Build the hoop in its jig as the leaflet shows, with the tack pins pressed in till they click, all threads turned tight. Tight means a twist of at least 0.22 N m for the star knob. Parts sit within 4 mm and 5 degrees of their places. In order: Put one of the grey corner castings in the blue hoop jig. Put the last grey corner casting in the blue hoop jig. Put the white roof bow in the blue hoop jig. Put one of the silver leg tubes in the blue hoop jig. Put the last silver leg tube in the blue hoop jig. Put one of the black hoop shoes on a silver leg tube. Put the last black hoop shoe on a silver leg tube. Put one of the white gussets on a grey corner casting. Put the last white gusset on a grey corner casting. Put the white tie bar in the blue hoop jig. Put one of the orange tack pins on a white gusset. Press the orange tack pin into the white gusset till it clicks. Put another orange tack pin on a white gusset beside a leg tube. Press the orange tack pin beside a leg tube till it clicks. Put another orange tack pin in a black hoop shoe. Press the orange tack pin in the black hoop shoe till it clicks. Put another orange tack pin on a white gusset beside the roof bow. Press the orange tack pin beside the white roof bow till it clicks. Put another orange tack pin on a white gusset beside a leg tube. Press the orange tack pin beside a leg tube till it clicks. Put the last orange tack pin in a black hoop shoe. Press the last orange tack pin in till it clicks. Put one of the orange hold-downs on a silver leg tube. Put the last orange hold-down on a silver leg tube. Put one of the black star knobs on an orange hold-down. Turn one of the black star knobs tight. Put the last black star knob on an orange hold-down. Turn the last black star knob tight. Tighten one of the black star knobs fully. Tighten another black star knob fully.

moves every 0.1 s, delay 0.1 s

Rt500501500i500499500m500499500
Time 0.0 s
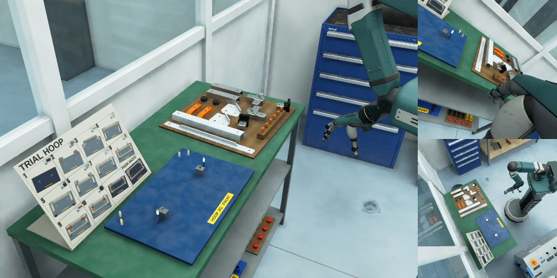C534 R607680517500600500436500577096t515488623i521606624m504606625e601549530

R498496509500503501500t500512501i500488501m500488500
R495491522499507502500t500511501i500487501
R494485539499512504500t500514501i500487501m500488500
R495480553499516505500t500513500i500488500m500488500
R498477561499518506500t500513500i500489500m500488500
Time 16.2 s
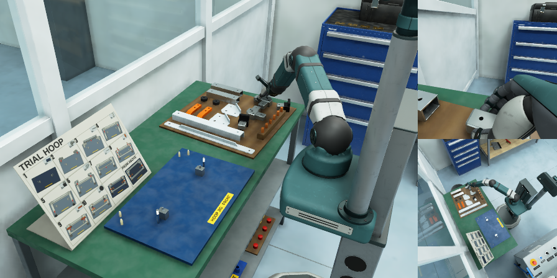C534 R559722683448578535556500583027t515526624i521568625m503569625e580627571

R500483500
R500471500
R499464497
R494462485500499500500
R487466471500498500500
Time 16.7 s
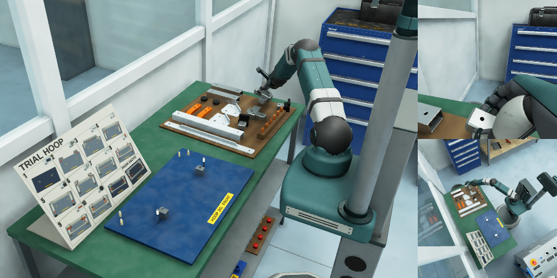C534 R558708681448578535555500583027t515526624i521568625m503569625e580616567

R482478458500497500500
R480491451499496500500
R480499448499495500500
R481500447499495500500
R483499446499495500500
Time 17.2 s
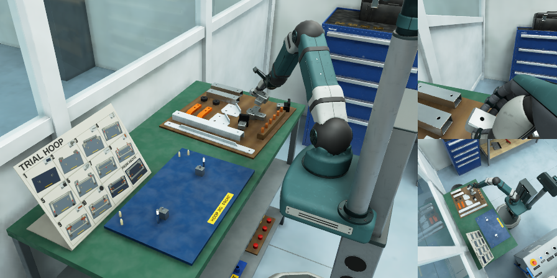C534 R550703656445578532550499587027t515526624i521568625m503569625e577599555

R484499445499495500500
R486500445499495500500t503530489m501488496
R487500446499495500500
R490500454499496500500
R492500464499497500500
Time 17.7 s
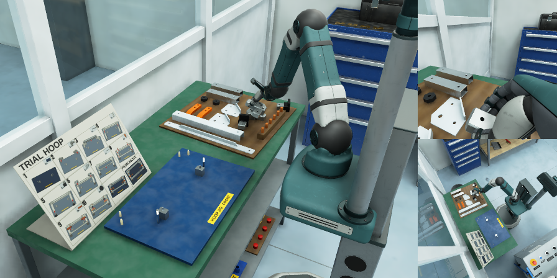C534 R544702629443578528543499590027t514526624i521568625m504569625e575588544

R495501479499498500500
R497500492
hold
hold
R500490500
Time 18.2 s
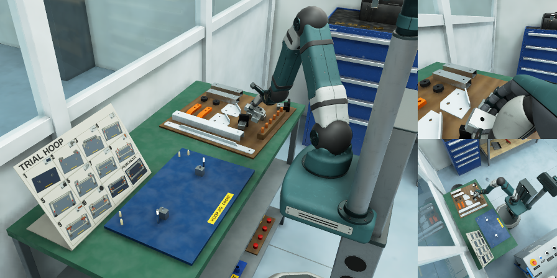C534 R543703624443578526542500591027t514526624i521568625m504569625e574586542

R500481500
R501476499
R501478499
R500485500t505530489m501487495
hold
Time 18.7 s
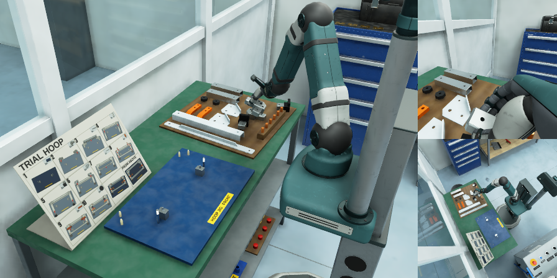C534 R543693623443578526542500591027t514526624i521568625m504569625e576581535

hold
hold
B500500501
B500500504
B499500510
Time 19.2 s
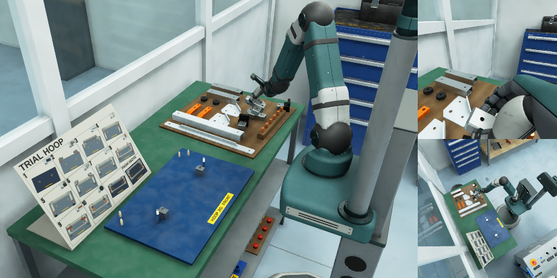C534 R542693623443578526541500591027t514526624i521568625m505569625e576581535

B499500517
B498500524
B498500531
B497500538
R500499499 B497500545
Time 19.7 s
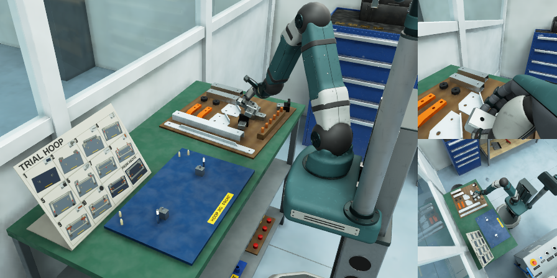C534 R530693617441578521533500594027t514526624i521568625m505569625e572581532

B496500551
B496500556
B495500561
B495500567
B494500572
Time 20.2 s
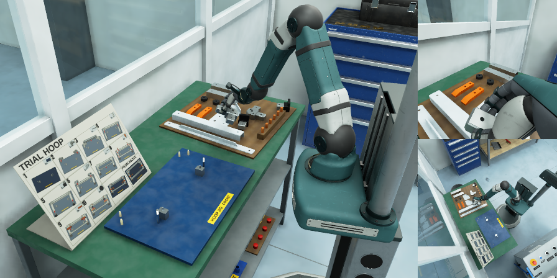C534 R506693598438578508512500599027t514526624i521568625m505569625e565581524

R500499499t506530489m500487494 B494500575
B494500579
B494500582
R500499500 B493500585
B493499586
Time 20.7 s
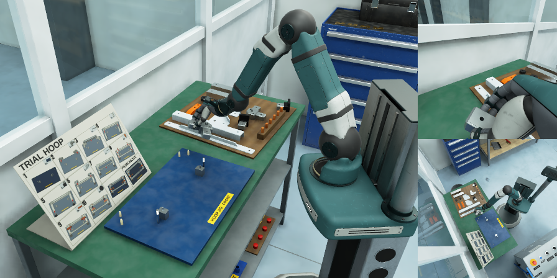C534 R483693569438578492487500599027t516526624i521568625m505568625e559581514

B493499588
B493499589
B493499588
B493499588
Rt503531489m500488495 B494499587
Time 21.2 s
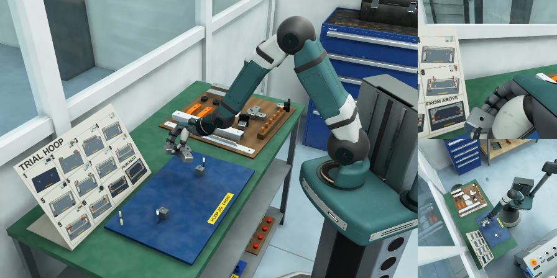C534 R465693526443578472456500590027t516526624i521568625m505568625e555581498

B494499586
B494499583
B493499579
B494500576
B494500572
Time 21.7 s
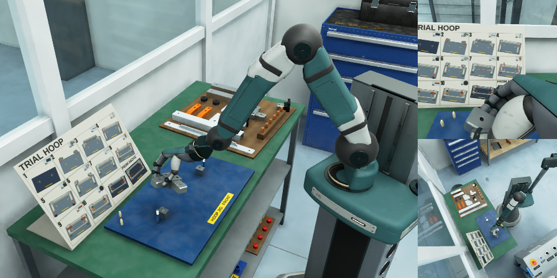C534 R462693479455578456429500571027t516526624i521568625m504568625e557581479

R500499500 B495500568
B495500563
B496500558
Rt502531489i500482495 B496500552
R500499501 B497500546
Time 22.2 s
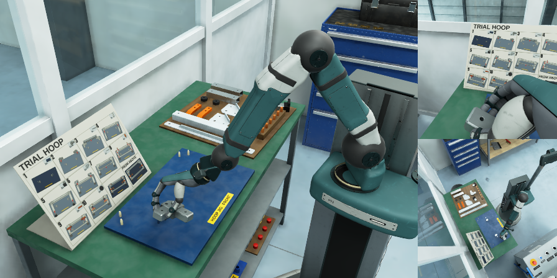C534 R469693447466578447415500553027t516526624i521568625m504568625e561581468

B497500540
B497500533
B498500526
B499500519
R500499501 B499500512
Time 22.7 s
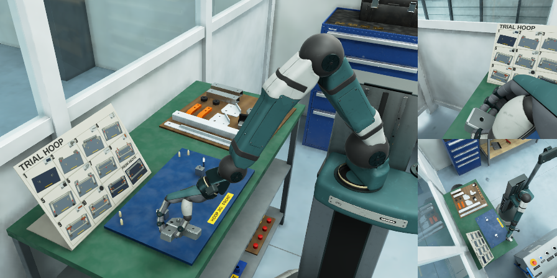C534 R475693433472578444410500544027t515526624i522567625m504568625e564581464

hold
hold
hold
hold
B498500500
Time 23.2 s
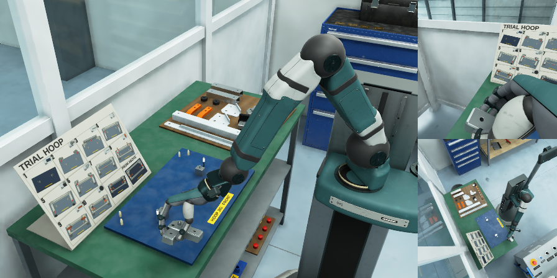C534 R475693431473578443410500543027t515526624i522567625m504568625e564581463

B491500500
B480500501
B469500501
B459500501
B451500501
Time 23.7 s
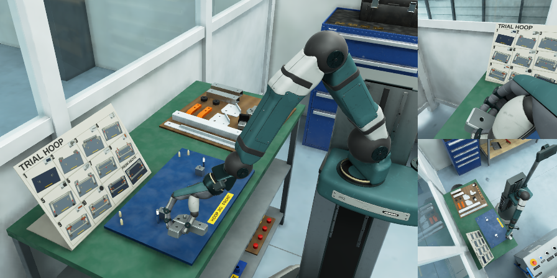C534 R480693439473578443410500543027t515526624i522567625m504568625e568581470

B444500501
B438500501
Rt505531489 B433500501
B430500501
B429500502
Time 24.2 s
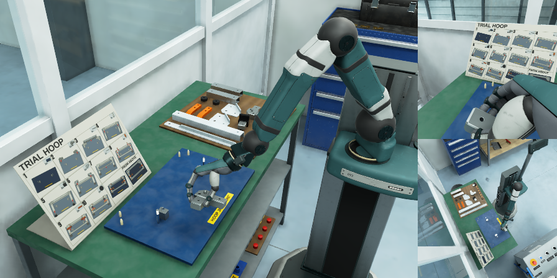C534 R496693470473578443409500542027t515525624i522567625m504568625e584581503

B430500502
B433500501
B437500501
B442500501
B449500501
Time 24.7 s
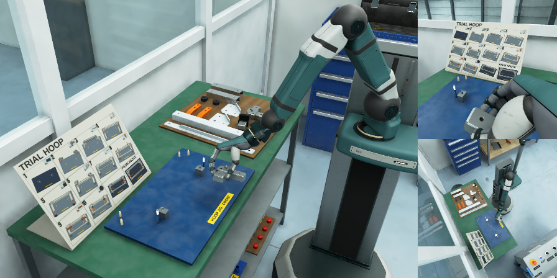C534 R511693500473578443409500542027t515525624i522567625m504568625e600581533

B457500500
B467500500
B478500500
B489500500
hold
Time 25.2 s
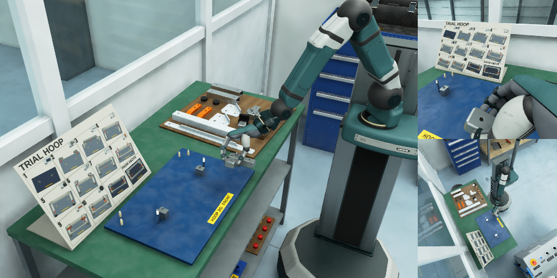C534 R518693514474578443409500542027t515525624i522567625m504568625e606581546

hold
hold
hold
R490500506502501499500
R478502512503501499500
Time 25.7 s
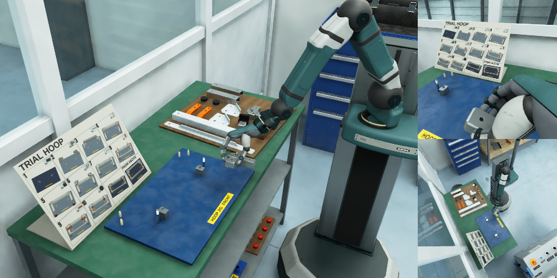C534 R517693514474578444409500542027t516525624i522567625m504568625e606582547

R467504520505501499500
R461505525506502498500
R459504529506502498500
R459504531506502498500
R461504533506502498500
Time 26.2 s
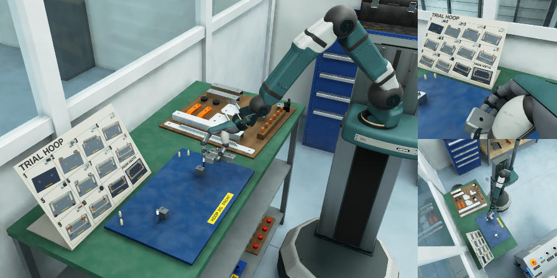C534 R499696524474583451410499544027t516526624i522567625m504568625e598587549

R462504535506502498500
R463504537506502498500
R464504538506502497500
R465504538505502497500
R467503538505502498500
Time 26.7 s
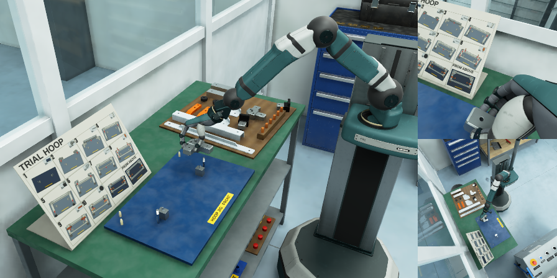C534 R478699543478589461412499547027t516526624i522567625m504568625e585599556

R473503535504501498500
R480502528503501499500
R489500516502501500500
R497499508
hold
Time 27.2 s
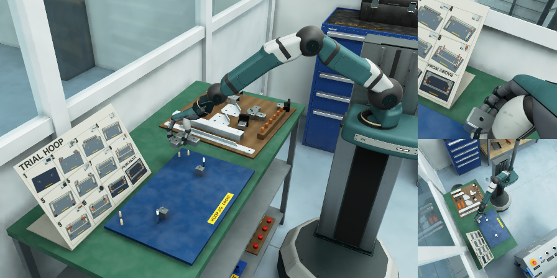C534 R468701554479591465413498548027t516526624i522567625m504568625e580607560

hold
R500498501
hold
R501504500501499498500
R501516500503497496500
R501524501503497496500
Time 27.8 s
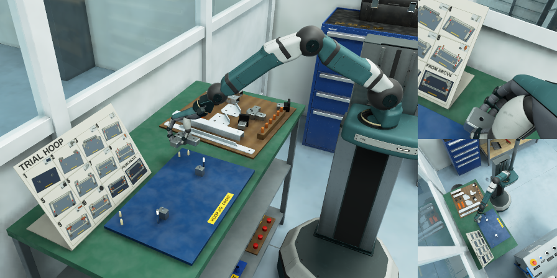C534 R469702554480592466412499548027t516526624i522567625m504568625e579608560

R500525501502498497500
R500519501
R501512501501499500500
R501505501
R501501501
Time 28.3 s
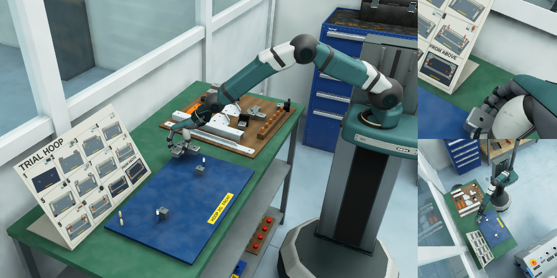C534 R469713554484593468411500545027t516526624i522567625m504568625e576613560

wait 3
Rt502531489i498482494
R501499502
hold
hold
R501498501500500499500
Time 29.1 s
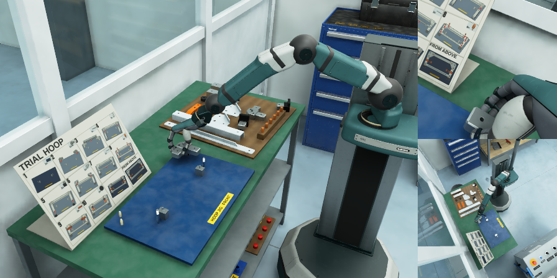C534 R469713555484593468411500545027t515526624i521567625m504568625e576614560

hold
hold
R500500501501499499500
R500502500501499498500
R500503500
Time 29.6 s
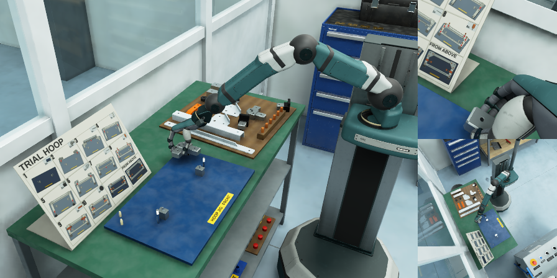C534 R469713555485594468410501544027t515526624i521567625m504568625e576614560

R500503501
R500503501
R500504501
R500504501
R501504501
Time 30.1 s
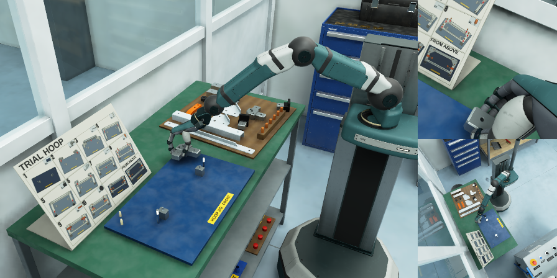C534 R469716555486594468410502544027t515526624i521567625m504568625e575616560

R501504501
R501504501
R501504501
R501503501
R501502501
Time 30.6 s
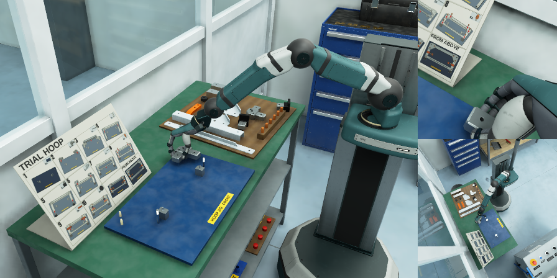C534 R469718554486594468410502544027t515526624i521567625m504568625e574617560

hold
hold
hold
R501500501t501516496i500491498m500493498
Rt499500500i500499500m500499500
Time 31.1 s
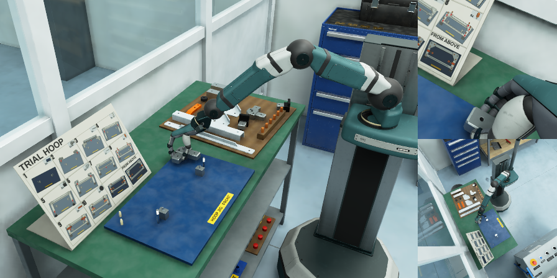C534 R469719554486594468410502544027t515525624i521567625m504568625e574618560

Rt500498500i500502500m500502500
Rt500497500i500504500m500504500
Rt500490499i500511500m500511500
R500499501t500479499i500520500m500519500
Rt500484500i500515500m500515500
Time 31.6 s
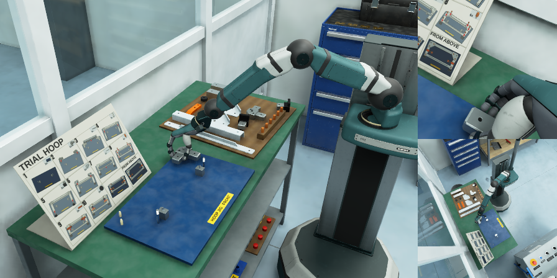C534 R469719555486594469410502544049t515515624i521579626m504579625e574618560

Rt500491500m500508500
R500500499t500499500
hold
R500495499
R500485500
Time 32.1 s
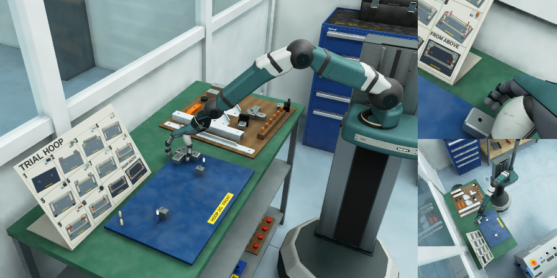C534 R469719555487594469410502544066t515506624i521587625m504587625e574618560

R501472501
R502462503501499500500
R509462515505497500500
R522472533511493501500
R533485547516489501500
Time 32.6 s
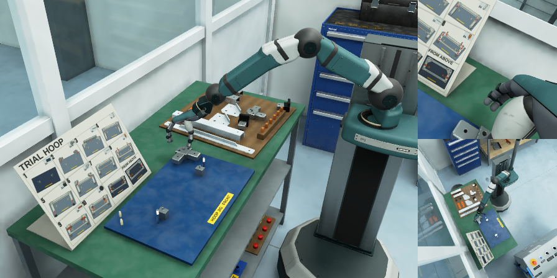C534 R473703562487596475408498539066t515506624i521587625m504587625e581605563

R539495552519488501500
R542501551520487501500
R545503550521487500500
R548503548522487499500
R551503546522487498500
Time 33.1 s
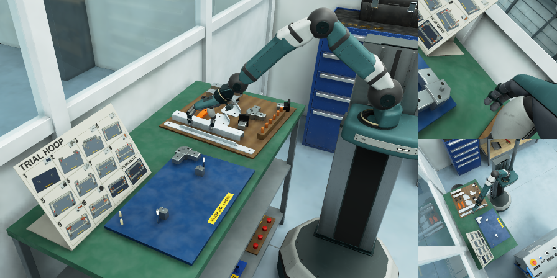C534 R495702589486599508402485514066t515506624i521587625m504587625e592593571

R553503544523487497500
R555503542524487496500
R557504539524487495500
R559505536525488495500
R556505530523489494500
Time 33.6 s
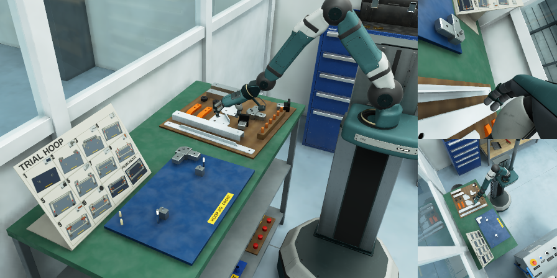C534 R520703609485590542401489488066t515506624i521587625m504587625e602586576

R548504524520491494500
R533502516514494495500
R516501509
R505501504502500499500
hold
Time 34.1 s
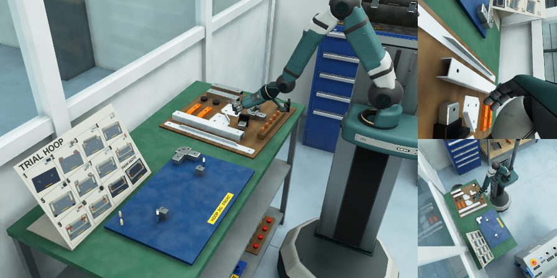C534 R537704618484577561403500475066t515506624i521587625m504587625e608582579

R500500501500500500500
B496500501
B484500501
B468500501
B454500501
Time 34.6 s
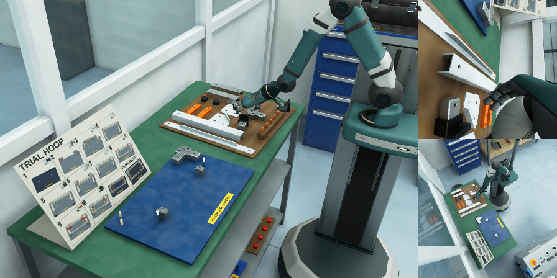C534 R539704621484577562403500475066t515506624i521587625m504587625e609582582

B448500501
B449500501
B458500501
B472500501
hold
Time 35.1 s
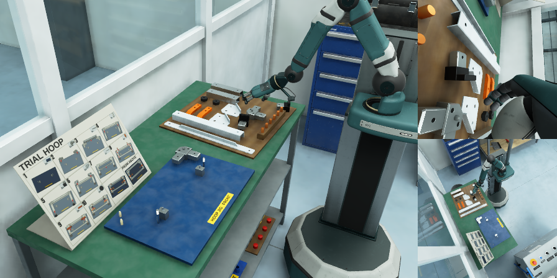C534 R550704644484578561403500474066t515506624i521587625m504587625e620582603

hold
hold
hold
hold
hold
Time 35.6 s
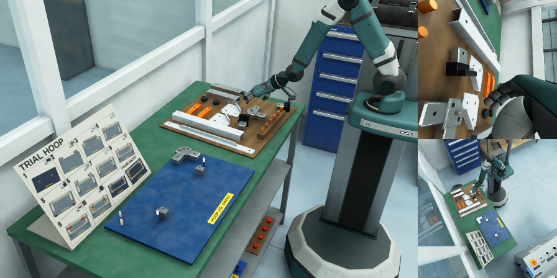C534 R550704644484577561403500474066t515506624i521587625m504587625e621582606

R498509499
R498519500
R497528500
R498532500
R500530500
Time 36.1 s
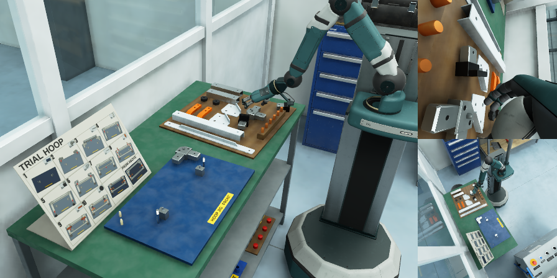C534 R549715644484578561403500474066t515506624i521587625m504587625e613589609

R500523500
R500515499
R500510499
hold
hold
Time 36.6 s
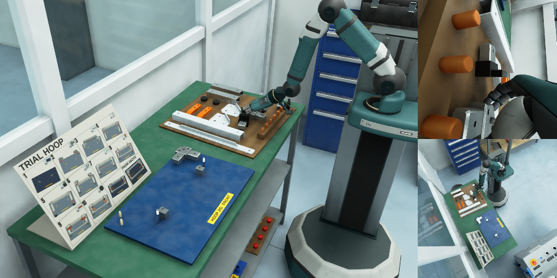C534 R549722644484578561403500474066t515506624i521587625m504587625e608595612

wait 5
R499500499
hold
hold
hold
R501500500t500506500i500495500m500495500
R502500500
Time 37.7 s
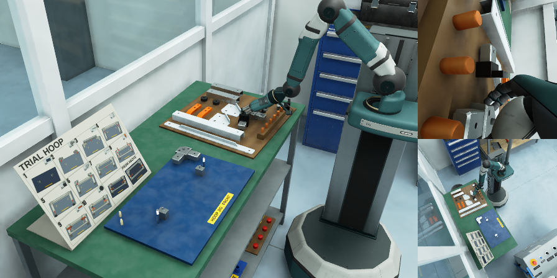C534 R549722644484578561403500474065t515507624i521586625m504586625e608595612

Rt500506500i500495500m500495500
Rt500505500i500495500m500499500
Rt500504500i500501500m500501500
Rt500499500i500499500m500499500
Rt500511499i500492499m500496499
Rt501523496i499483498m500491499
Rt502533493i499478497m500488498
hold
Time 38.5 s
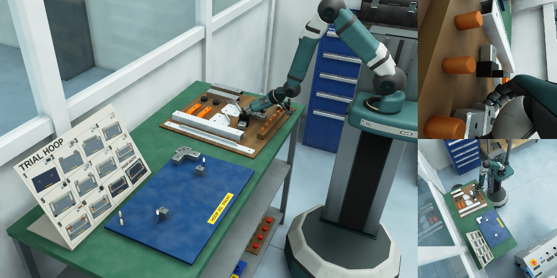C534 R549722644484578561403500474050t516516624i521581625m504581625e608595612

Rt502532492i500477496m501487498
Rm501487497
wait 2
R500493501
R500485501
R500475501
R500467498
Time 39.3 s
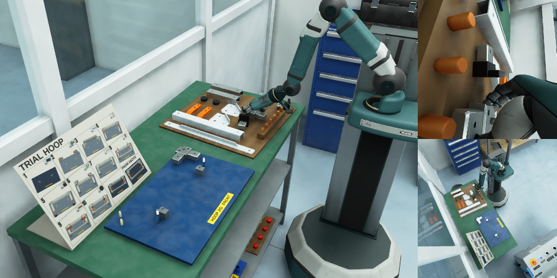C534 R549719644484578561403500474050t517516624i522580626m505581625e612591610

R498463489500498500500
R495465478500495500500
R493477466500492500500
R491489457500490500500
R492497452500489499500
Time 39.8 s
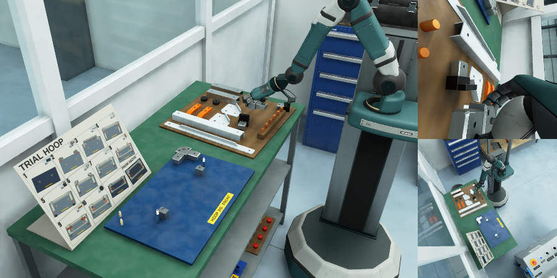C534 R547704633479578559406500466050t517516624i522580626m505581625e621581600

R493499450500489500500
R497499449500489500500
R498500450500489500500
R499500457500490500500
R500500466500492500500
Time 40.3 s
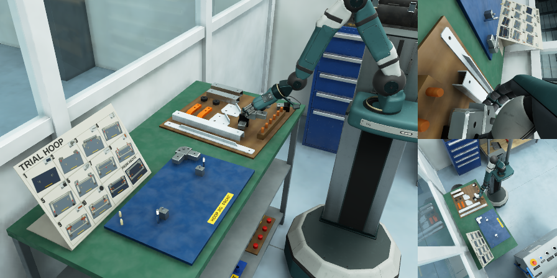C534 R545703611468578555413500450050t517516624i522580626m505581625e621580593

R501499480t499532491
R501499491
hold
hold
R500500500500500500500
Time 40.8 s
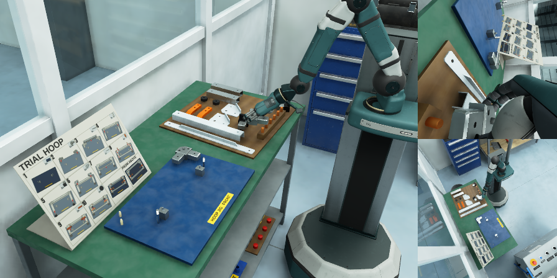C534 R545703601465578552417500444050t516516624i522580626m505581625e621580589

B503500500
R500499500 B508500500
B515500500
B521500500
B528500500
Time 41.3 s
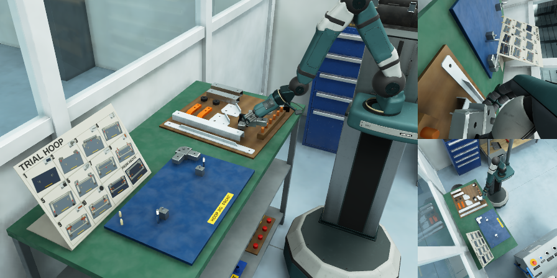C534 R543704597464578552417500444050t516516624i522580626m505581625e620580586

B533500500
B539500500
B544500500
B550500500
B555500499
